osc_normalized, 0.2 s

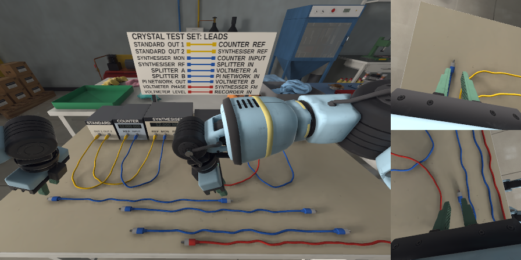R 449 -79 70, 0 -42 -91, -100 0 -1, 24. L 453 430 71, 2 43 -90, 100 -3 1, 24. Base. Head 0 37. Camera 226 0 444, 80 0 -60, 0 -100 0

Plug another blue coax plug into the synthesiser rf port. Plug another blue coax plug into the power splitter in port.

[-0.037, -0.037, -0.125, 0.000, -0.001, -0.017, 0.62, -0.024, 0.038, -0.125, 0.000, 0.014, 0.043, 0.57, 0.000, 0.000, 0.000, 0.000, 0.000]
